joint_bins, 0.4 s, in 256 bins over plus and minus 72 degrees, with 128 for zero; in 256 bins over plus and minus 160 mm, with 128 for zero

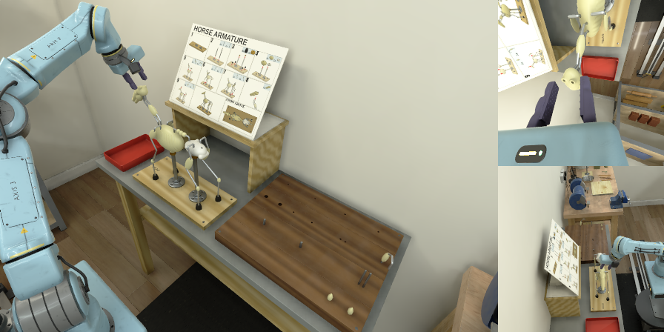R joints -75 41 -84 59 -108 -109 126, 523 313 350, 36 -6 -93, -93 -14 -35, 36. Torso joints 463. Base. Camera 66 -480 714, 64 46 -61, 62 -78 6

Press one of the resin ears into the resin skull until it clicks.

120 125 110 165 124 148 105 117 128 128 128 128
